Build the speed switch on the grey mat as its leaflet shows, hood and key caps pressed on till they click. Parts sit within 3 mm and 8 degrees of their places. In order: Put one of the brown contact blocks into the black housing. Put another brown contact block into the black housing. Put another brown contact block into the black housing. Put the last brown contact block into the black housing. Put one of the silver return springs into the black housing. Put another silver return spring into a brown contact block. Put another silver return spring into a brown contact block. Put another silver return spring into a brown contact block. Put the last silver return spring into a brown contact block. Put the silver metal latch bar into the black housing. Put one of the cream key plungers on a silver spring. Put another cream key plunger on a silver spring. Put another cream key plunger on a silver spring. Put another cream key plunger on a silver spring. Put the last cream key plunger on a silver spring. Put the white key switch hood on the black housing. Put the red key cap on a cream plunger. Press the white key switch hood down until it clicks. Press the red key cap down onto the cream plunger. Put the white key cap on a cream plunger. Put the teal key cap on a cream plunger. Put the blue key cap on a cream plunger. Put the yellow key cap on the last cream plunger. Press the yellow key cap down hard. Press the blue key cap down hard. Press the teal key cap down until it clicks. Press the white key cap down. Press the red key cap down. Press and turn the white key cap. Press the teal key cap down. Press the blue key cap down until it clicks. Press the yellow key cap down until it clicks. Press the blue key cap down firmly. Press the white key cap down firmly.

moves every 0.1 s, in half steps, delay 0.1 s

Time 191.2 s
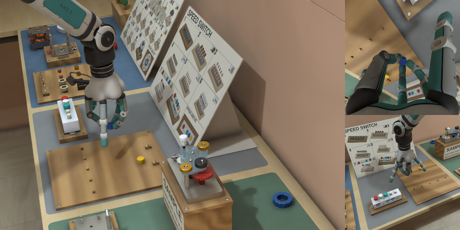C530 R441691580500600500596500527015t500485646i601467640m510513647r490513647l405469643e392562521

R406478568l503501502
R408478566
R414480559l501500500
R426486551
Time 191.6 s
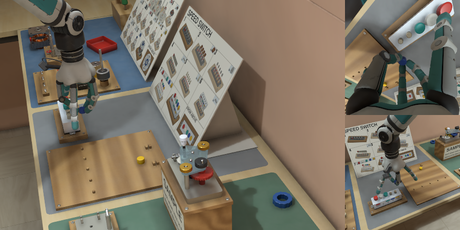C530 R421687596501600500596499527015t500485646i599467640m510513647r490513647l408470644e381560527

R450500535l500500499
R474510517l502501501
R489508506
hold
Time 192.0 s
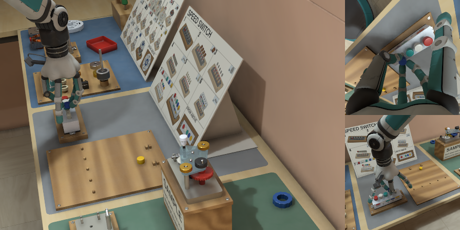C530 R411688603500600500596500527015t500485646i599467640m510513647r490513647l409470644e375561531

R499498496
hold
hold
R499502496
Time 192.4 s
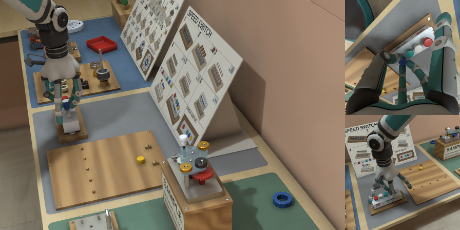C530 R411688603500600500596500527015t500485646i599467640m510513647r490513647l410471645e375561531

R498508494
R498510494
R499508496
R499508498
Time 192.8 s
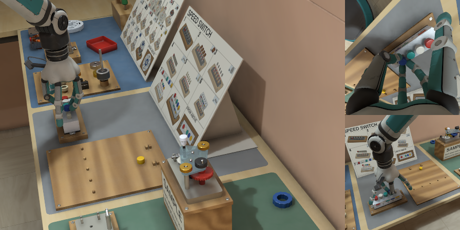C530 R411690602500600500596500527015t500485646i599467640m510513647r490513647l410471645e375561532

R499508498
hold
hold
hold
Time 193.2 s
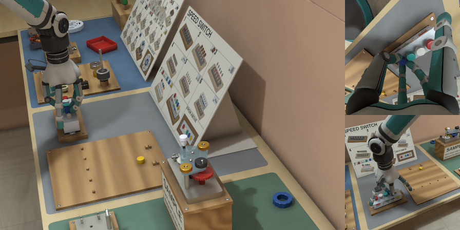C530 R411691602500600500596500527015t500485646i599467640m510513647r490513647l410471645e376562532

Rt500506497m496494496l501500500
R497500499t500503498m498497498r502497498
Rt500500499m500501500r500501500l499500500
R499500496t500500499l499500500
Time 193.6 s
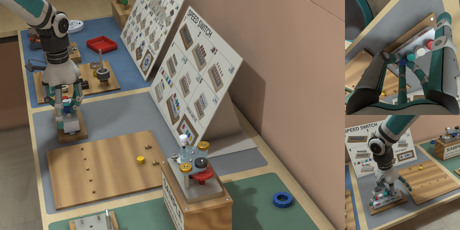C530 R411691602500600500596500527016t500484646i599467640m510513646r490513647l411471645e376563533

Rt500499500m501501500r499501500
Rm501501500r499501500
Rt500498500m501502500r499502500
R499494498t500494500i502499498m503504500r497504500l496499498
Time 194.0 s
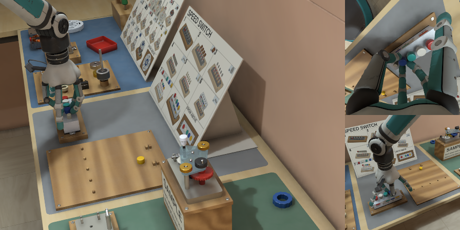C530 R411692602500600500596500527019t500483646i599467640m511515647r489515647l409471645e376563533

R501484496t500491500i507498494m505507500r495507500l488496493
R507476489t500490501i508498494m506508500r494508500l487496492
R530478469i510497492l488496492
R555486449500496500500t500496500i508498494l490497493
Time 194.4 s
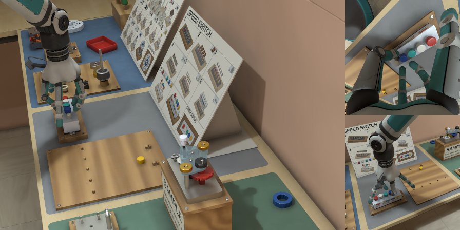C530 R413689601500600500596500527037t500473647i606465635m516522647r484521647l399467639e376561531

R571496433500488500500l492497493
R579504424500484500500t500499500i503499497
R580508422500480500500l496499496
R582506421500478500500
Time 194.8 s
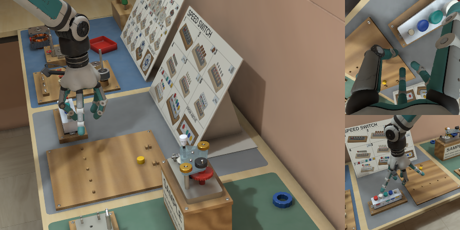C530 R429689586500600500593500536043t500471647i611464631m517524647r483524647l392465633e383558525

R582506421499478498500i503499497l497499498
R582508421499478498500l495498496
R580508422500478500500l496499496
R580508424500478500500l497499497
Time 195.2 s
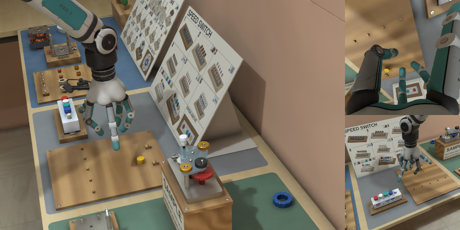C530 R450691567499600501584500554043t500470647i612464630m517524647r483524647l388464630e395559515

R574510430499482498500
R563510440499486498500l497499497
R538514461499490498500
R519516479
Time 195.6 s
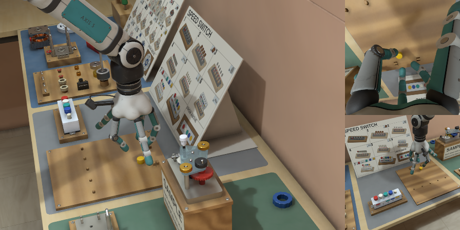C530 R463694555500600501578500563043t500470647i612464630m517524647r483524647l389464631e401562510

R506510492
hold
hold
hold
R497512499500498500500t500504500i501500499m498497500r502497500l498499498
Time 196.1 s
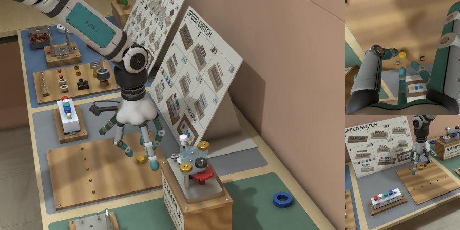C530 R465696553500600500577500564043t500470647i612464630m517524647r483524647l389464631e403564510

R497524499t500505500m497496500r503496500
R497528499t500505500m497496500r503496500
R499526498500500500500t500505500m497495500r503495500
R499520498t500505500i502499498m497495500r503495500
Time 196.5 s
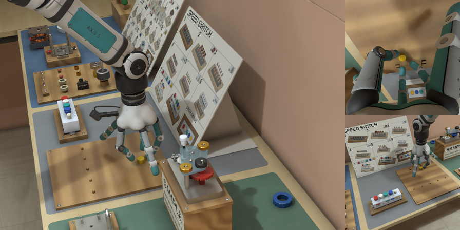C530 R464700553500600500577500564035t500475647i611464631m515521647r485521647l387463630e404566511

R499512498t500505500m497495500r504495500
Rt500505500m496495500r504495500
Rt500505500m496495500r504495500
Rt500505500m496495500r504495500
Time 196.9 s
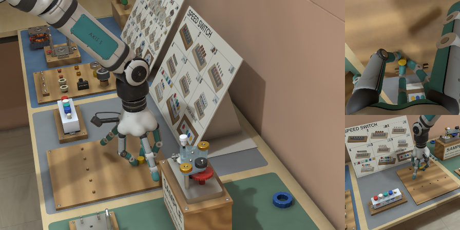C530 R464704553500600500577500564022t500481647i612464630m512515647r489515647l387463629e406569512

Rm496495499r504495499
Rt500503498m498498498r502497498
Rt500506496i499500501m497496496r504495496l502501501
Rt500510494i496501504m495494495r505493495l505502505
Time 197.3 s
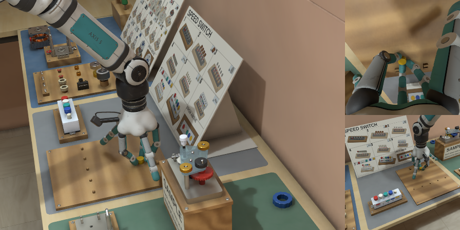C530 R464704553500600500577500564016t500483648i612464630m509512648r491513648l387463629e405568512

R499496498i493502506m495493496r505493495l508503507
R497486499i493502506l507502506
R492472502i494502505l506502505
R473462519500502500500i494502505l505501504
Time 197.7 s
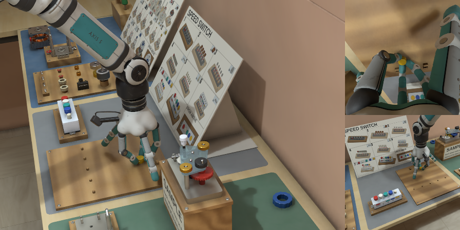C530 R464703553500600500577500564015t500484647i606465635m509512647r491512647l395466636e405568511

R452458539
R433462553500508500500
R422468563500514500500
R417470569500518500500
